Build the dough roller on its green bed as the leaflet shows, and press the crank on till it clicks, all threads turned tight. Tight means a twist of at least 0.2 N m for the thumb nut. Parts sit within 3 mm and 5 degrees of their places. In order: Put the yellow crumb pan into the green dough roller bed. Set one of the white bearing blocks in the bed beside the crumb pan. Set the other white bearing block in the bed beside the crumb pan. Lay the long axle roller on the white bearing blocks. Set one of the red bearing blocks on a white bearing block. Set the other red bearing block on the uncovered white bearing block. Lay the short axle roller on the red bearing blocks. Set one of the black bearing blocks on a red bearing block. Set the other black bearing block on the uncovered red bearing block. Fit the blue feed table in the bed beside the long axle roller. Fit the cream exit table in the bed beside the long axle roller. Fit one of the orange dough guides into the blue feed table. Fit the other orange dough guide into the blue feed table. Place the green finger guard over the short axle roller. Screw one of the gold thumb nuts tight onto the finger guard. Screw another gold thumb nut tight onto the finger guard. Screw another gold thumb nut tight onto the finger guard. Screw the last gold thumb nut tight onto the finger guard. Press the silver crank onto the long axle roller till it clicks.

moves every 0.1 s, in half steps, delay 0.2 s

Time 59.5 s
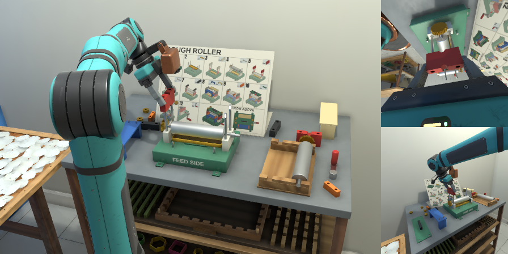C530 R470637532548586484533500595079

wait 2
R502498499
R504500499
R503500497
R499500492
R494496494
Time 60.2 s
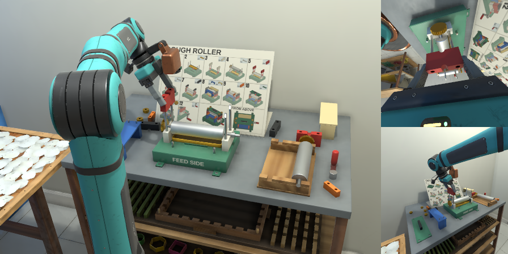C530 R470638533547587484532500595079

R490496497
R492498501
R495498504
R498498501
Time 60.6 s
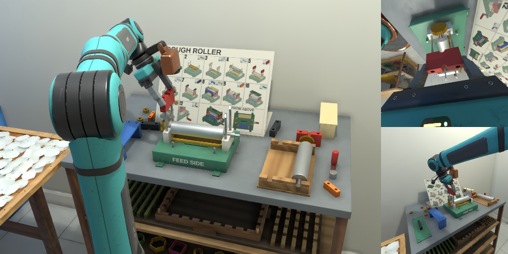C530 R470637532548586484533499595079

R499500498
hold
hold
hold
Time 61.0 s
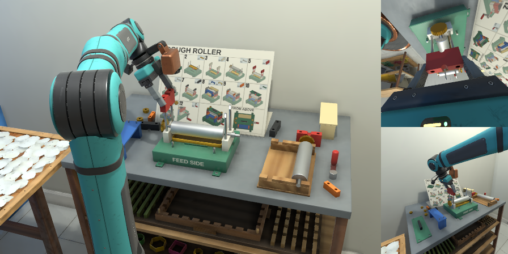C530 R470638532548587484533500595079

R499510498
R497528499
R497554499
R497570499
R499572498
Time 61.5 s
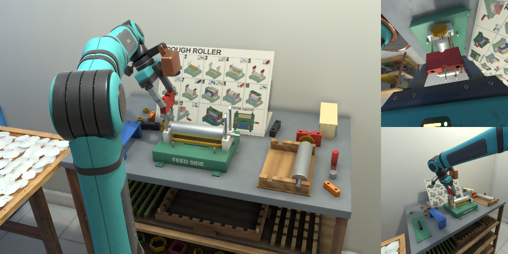C530 R470641532548587484533500595079

R499560498
R499540498
R499526498
hold
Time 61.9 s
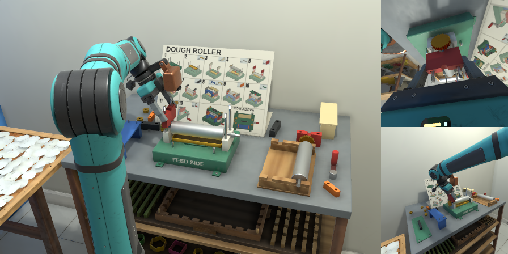C530 R470654532547587484533500595079

hold
hold
hold
R499498498498500501510
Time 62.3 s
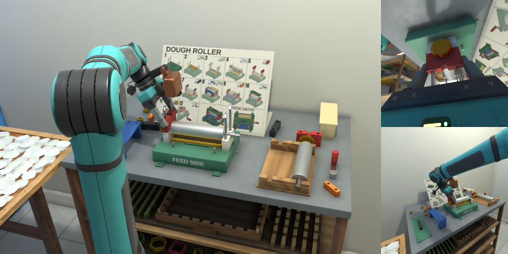C530 R470656532547587484532500595079

R499498498498500501508
hold
R499498498
R497496499
R492484501
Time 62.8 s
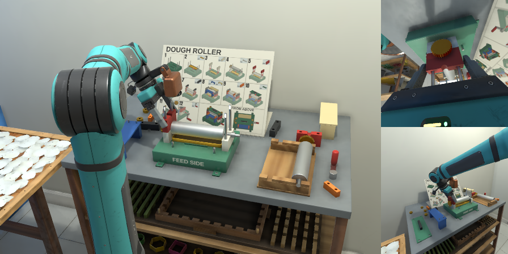C530 R470656532547587483533501595087

R484466503
R473434507503502501500
R470406506503508503500
R502394495502516506500
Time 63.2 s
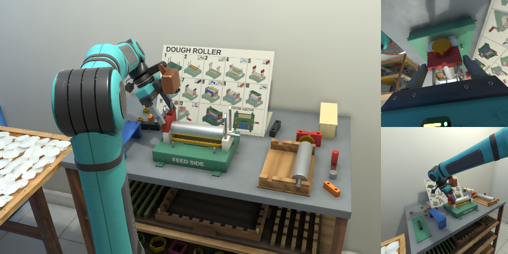C530 R467651533547587483533500594087

R549398482503524508509
R591416475504532509500
R610436477505536511500
R620458484505538511500
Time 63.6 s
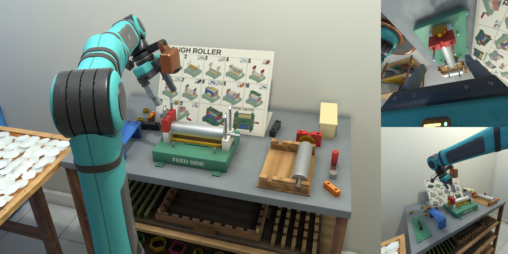C530 R473633531540589479546500589096

R624476490509540511500
R625490495509542510500
R623498498510544510500
R622506501511546509500
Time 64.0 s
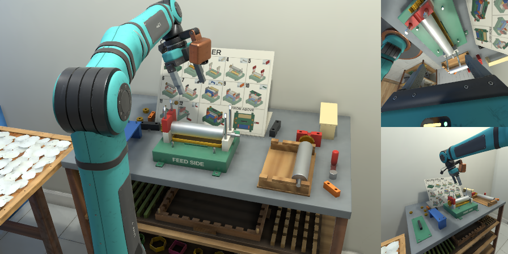C530 R496627530527593475567500574096

R620512502511546508500
R621516502512546507500
R619520501513546506500
R618524501514546504500
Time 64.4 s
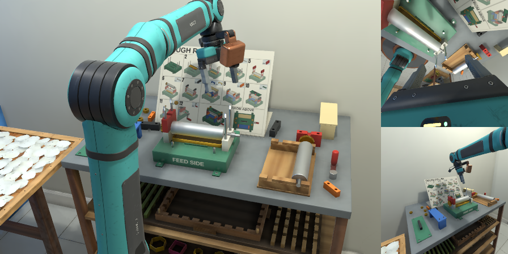C530 R519629530513596476586501552096

R618526501516546504500
R617530498516546502500
R617532496516546503500
R616538495514544501500
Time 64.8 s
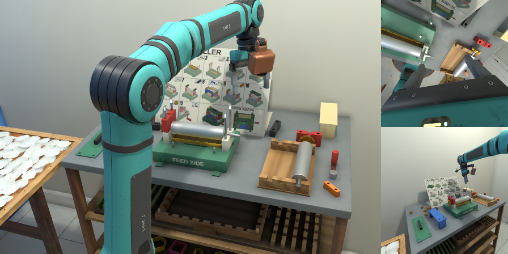C530 R544635531503599484598501520096

R616542495514542500500
R617550494514540499500
R614558493514538498500
R608572489512534497500
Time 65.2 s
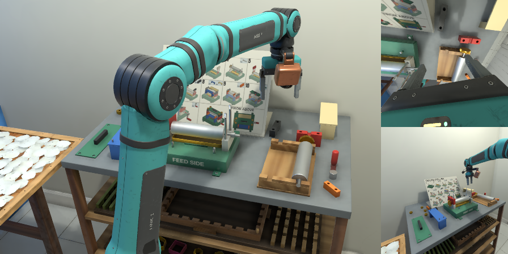C530 R566644530498600493600501493096

R593580490510530497500
R569582491508524497500
R544578495505516497500
R520560497503510497500
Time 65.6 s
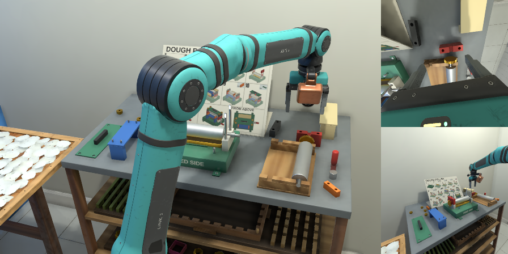C530 R582658529498600499597501476096

R506540498
R499518498
hold
hold
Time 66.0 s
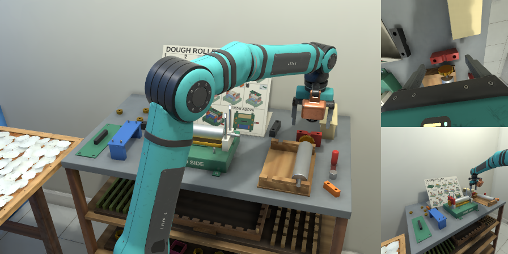C530 R585667529500600500596501471096

hold
hold
hold
R496496499
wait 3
R499512496
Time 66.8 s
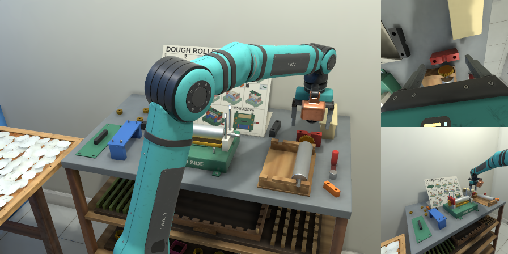C530 R584667529500600500596500471096

R499526496
R499544498
R499550498
R498544499499500498500
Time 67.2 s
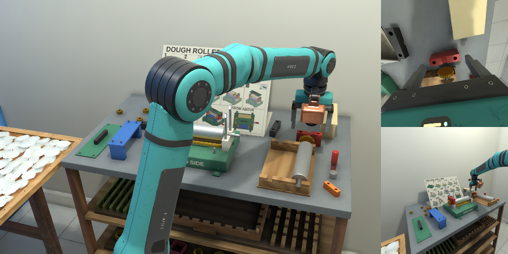C530 R585673529500600500596500471096

R498528499
R498510499
hold
R499498498
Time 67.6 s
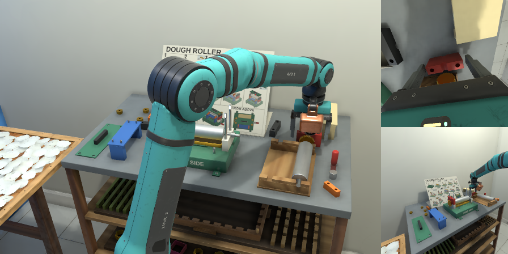C530 R584679529500600500596500471096

R499498498500500500472
hold
hold
hold
